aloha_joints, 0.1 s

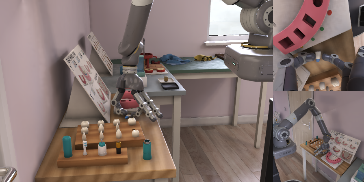R joints -12 51 -28 114 -107 -40 -32, 532 -59 8, 3 16 -99, -93 37 3, 17, tips 0 -21 158, 30 124 158, 0 20 160, -30 121 160. Torso joints 863. Base. Camera 410 1018 435, 8 -96 -28, -100 -8 -2
[-0.205, 0.886, -0.489, 1.994, -1.873, -0.706, -0.553, 0.11, 0.000, -0.021, 0.158, 0.030, 0.124, 0.158, 0.000, 0.020, 0.160, -0.030, 0.121, 0.160, 0.863, 0.000, 0.000, 0.000]

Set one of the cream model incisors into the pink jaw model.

[-0.206, 0.886, -0.489, 1.994, -1.873, -0.706, -0.553, 0.07, 0.000, -0.018, 0.158, 0.030, 0.125, 0.157, 0.000, 0.015, 0.160, -0.030, 0.125, 0.156, 0.863, 0.000, 0.000, 0.000]
